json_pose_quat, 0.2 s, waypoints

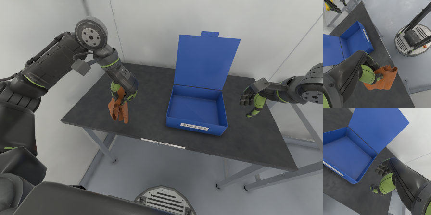R 450 -236 1002, 0 -1 -100, 99 10 0, 42, tips 15 18 124, 21 75 125, 4 75 125, -13 76 122, -28 77 109. L 377 224 1019, -4 38 -92, -10 92 38, 6, tips 16 -28 125, 22 -49 125, 4 -49 126, -13 -48 122, -27 -49 109. Base. Head 11 49. Camera 97 17 1343, 65 13 -75, 20 -98 0
{"right": {"position": [0.450, -0.236, 1.002], "rotation": [0.002, 0.670, 0.743, -0.002], "gripper": 0.042, "thumb": [0.015, 0.018, 0.124], "index": [0.021, 0.075, 0.125], "middle": [0.004, 0.075, 0.125], "ring": [-0.013, 0.076, 0.122], "little": [-0.028, 0.077, 0.109]}, "left": {"position": [0.377, 0.224, 1.019], "rotation": [0.010, 0.054, -0.979, -0.194], "gripper": 0.006, "thumb": [0.016, -0.028, 0.125], "index": [0.022, -0.049, 0.125], "middle": [0.004, -0.049, 0.126], "ring": [-0.013, -0.048, 0.122], "little": [-0.027, -0.049, 0.109]}, "base": [0.000, 0.000, 0.000], "head": [0.201, 0.852]}

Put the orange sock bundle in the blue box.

{"right": {"position": [0.451, -0.236, 1.001], "rotation": [0.001, 0.670, 0.743, -0.003]}, "left": {"position": [0.410, 0.179, 1.017], "rotation": [0.011, 0.063, -0.981, -0.181], "gripper": 0.000, "thumb": [0.019, -0.062, 0.112], "index": [0.019, -0.032, 0.117], "middle": [0.005, -0.039, 0.121], "little": [-0.028, -0.049, 0.109]}, "head": [0.199, 0.851]}
